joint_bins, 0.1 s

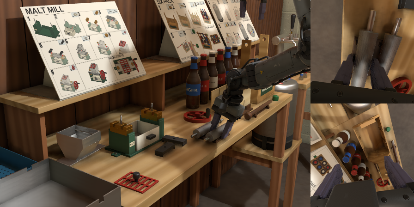R joints -36 117 19 117 -60 10 -124, 396 -419 1174, 2 2 -100, -98 22 -2, 94. L joints -33 18 -28 106 18 -52 -75, 232 174 825, 31 -1 -95, 95 -3 31, 39. Torso joints 708. Base. Camera -347 1329 1332, 57 -76 -30, -80 -60 0

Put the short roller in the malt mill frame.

128 128 128 128 128 128 128 255 128 128 128 128 128 128 128 0 128 128 128 128
